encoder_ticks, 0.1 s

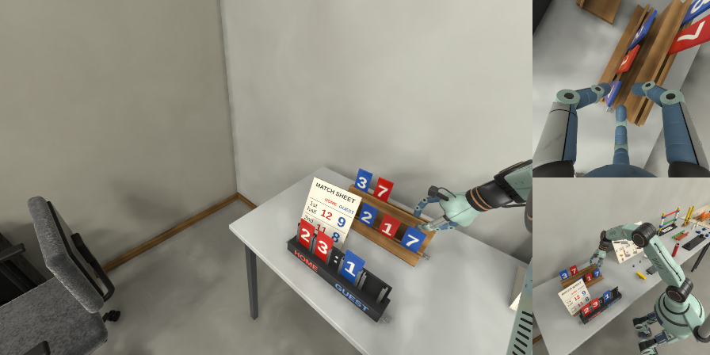R joints 52 32 83 44 62 -15, 441 -382 149, 43 24 -87, 51 -86 1, 36, tips 0 -26 147, 22 13 147, -22 13 146. Torso joints 160. Base. Camera 66 190 667, 79 -18 -58, -23 -97 0
2644,2407,2989,2549,2755,1882,36,0,-26,147,22,13,147,-22,13,146,160,0,0,2048

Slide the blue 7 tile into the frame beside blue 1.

2643,2412,2992,2553,2748,1876,30,0,-21,147,18,10,147,-18,11,146,160,0,0,2048
